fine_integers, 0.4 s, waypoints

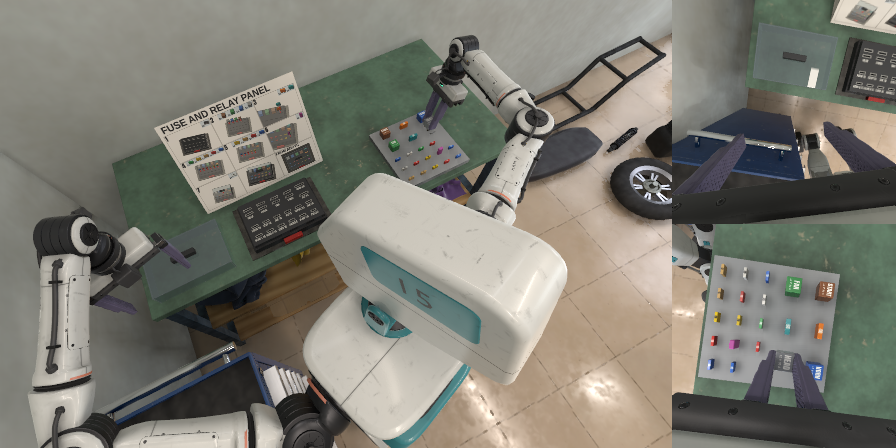R 404 -624 916, 6 18 -98, 95 -32 0, 27. L 468 283 1117, 0 0 -100, 0 -100 0, 128. Base. Camera 25 133 1822, 34 -27 -90, -71 -70 -5
40383,-62393,91574,-24565,-17539,-2406,2687,46772,28292,111655,31415,15,-8,12800,0,0,0

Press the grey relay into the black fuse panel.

44857,-48522,93309,-24473,-17630,-2417,145,46796,28283,111615,31411,14,-7,12800,1,8,2
